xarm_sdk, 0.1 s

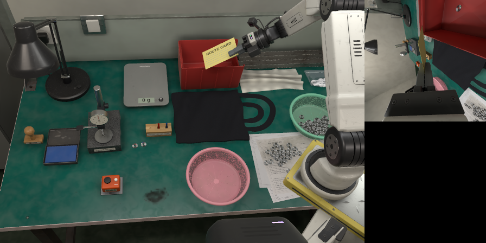R 567 -247 964, 58 59 -57, -30 -49 -82, 0. Camera 153 566 1806, 35 -46 -81, -76 -64 4
arm.set_servo_cartesian([567.5, -246.8, 963.7, -124.7, -6.0, -40.2])
arm.set_gripper_position(0)

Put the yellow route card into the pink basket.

arm.set_servo_cartesian([534.6, -201.1, 951.5, -123.3, -2.8, -34.8])
arm.set_gripper_position(4)
